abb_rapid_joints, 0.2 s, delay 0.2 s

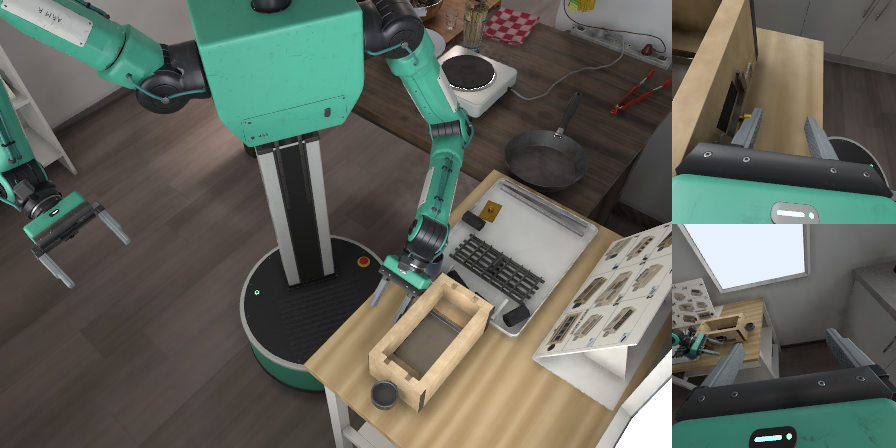R joints -1 143 -57 136 74 51 -162, 392 -437 427, 78 49 -40, 53 -85 -1, 110. L joints -4 27 -27 111 46 -52 146, 454 97 45, 38 -63 -68, -86 -51 0, 57. Torso joints 803. Base. Camera 1096 -146 1242, -61 13 -78, 29 96 -6
T_ROB_R: MoveAbsJ [-1.4,143.0,-57.1,135.5,74.3,51.0,-162.4], vmax, fine, tool0;
T_ROB_R: g_MoveTo 110.0;
T_ROB_L: MoveAbsJ [-4.4,27.2,-27.4,111.1,45.7,-51.9,146.3], vmax, fine, tool0;
T_ROB_L: g_MoveTo 57.3;
Set_torso [803.5];
Set_base [0.0,0.0,0.0];

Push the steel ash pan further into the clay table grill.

T_ROB_R: MoveAbsJ [-1.3,143.0,-57.2,135.6,74.2,51.1,-162.4], vmax, fine, tool0;
T_ROB_L: MoveAbsJ [-8.1,27.6,-26.9,118.5,41.3,-54.7,150.5], vmax, fine, tool0;
T_ROB_L: g_MoveTo 22.4;
Set_base [0.0,0.1,0.0];
